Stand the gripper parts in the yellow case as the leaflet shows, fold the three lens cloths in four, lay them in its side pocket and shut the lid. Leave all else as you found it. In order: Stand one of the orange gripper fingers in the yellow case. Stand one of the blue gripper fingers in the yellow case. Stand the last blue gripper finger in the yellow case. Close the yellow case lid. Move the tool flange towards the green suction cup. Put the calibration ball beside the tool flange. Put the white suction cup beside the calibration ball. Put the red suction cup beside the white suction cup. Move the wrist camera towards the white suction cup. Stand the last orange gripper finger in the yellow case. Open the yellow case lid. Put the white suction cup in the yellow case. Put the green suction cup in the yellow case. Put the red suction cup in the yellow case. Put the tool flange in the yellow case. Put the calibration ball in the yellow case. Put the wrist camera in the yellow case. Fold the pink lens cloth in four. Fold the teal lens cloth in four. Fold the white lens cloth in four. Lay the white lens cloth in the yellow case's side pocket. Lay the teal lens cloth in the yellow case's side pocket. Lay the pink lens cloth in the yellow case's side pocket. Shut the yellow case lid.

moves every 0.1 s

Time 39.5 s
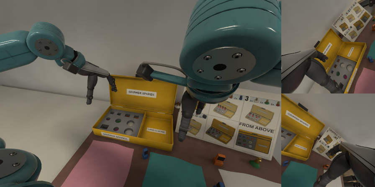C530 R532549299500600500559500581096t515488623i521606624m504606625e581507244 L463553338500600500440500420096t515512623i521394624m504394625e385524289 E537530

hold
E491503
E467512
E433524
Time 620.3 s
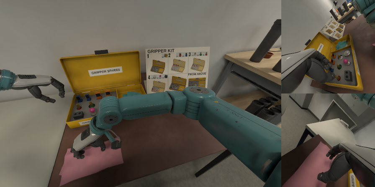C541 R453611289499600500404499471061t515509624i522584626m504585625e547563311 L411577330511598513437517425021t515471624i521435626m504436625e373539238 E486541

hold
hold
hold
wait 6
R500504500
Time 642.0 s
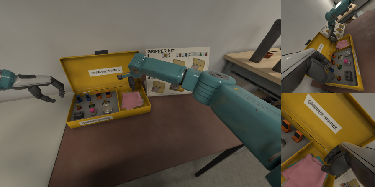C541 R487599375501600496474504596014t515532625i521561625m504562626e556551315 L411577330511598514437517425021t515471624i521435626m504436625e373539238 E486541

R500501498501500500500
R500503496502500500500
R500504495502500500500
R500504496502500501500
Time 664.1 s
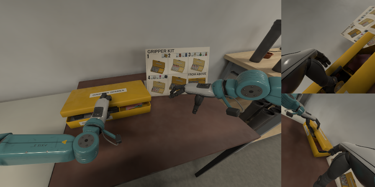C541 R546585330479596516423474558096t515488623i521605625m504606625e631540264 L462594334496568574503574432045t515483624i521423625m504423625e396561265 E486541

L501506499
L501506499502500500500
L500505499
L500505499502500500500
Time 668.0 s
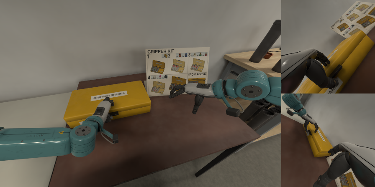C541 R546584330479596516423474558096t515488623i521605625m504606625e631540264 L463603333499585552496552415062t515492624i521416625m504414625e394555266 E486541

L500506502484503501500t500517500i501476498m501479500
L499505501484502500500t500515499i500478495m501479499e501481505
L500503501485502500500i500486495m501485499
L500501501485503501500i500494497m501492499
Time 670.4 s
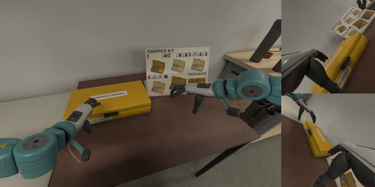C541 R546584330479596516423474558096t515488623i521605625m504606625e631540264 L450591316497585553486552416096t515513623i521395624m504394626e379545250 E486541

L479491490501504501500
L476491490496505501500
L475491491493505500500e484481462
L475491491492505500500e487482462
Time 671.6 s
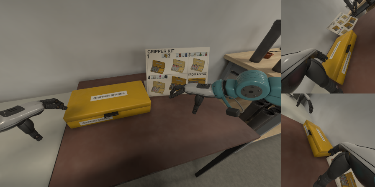C541 R546585330479596516423474558096t515488623i521605625m504606625e631540264 L419581303504596529464528411096t515513623i521395624m504394626e367535208 E486541

L480493492493505501500
L485494494494504500500
L489496495496503500500
L493498497498502501500
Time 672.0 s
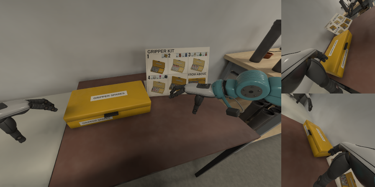C541 R546585330479596516423474558096t515488623i521605625m504606625e631540264 L413578300505598520458521411096t515513623i521395624m504394626e368535204 E486541

hold
L500500500499500500500
hold
hold
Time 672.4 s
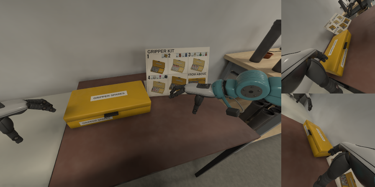C541 R546585330479596516423474558096t515488623i521605625m504606625e631540264 L412578299505598519458519411096t515513623i521395624m504394626e368535204 E486541

hold
hold
hold
hold
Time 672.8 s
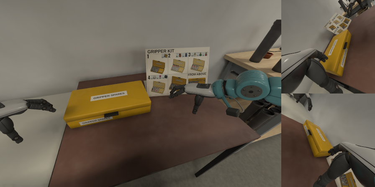C541 R546585330479596516423474558096t515488623i521605625m504606625e631540264 L412578299505598519458519411096t515513623i521395624m504394626e368535204 E486541

hold
hold
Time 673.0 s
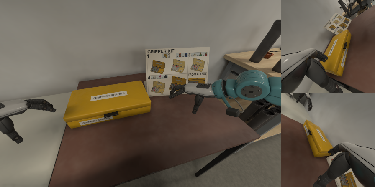C541 R546585330479596516423474558096t515488623i521605625m504606625e631540264 L412578299505598519458519411096t515513623i521395624m504394626e368535204 E486541

hold
hold
hold
hold
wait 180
done
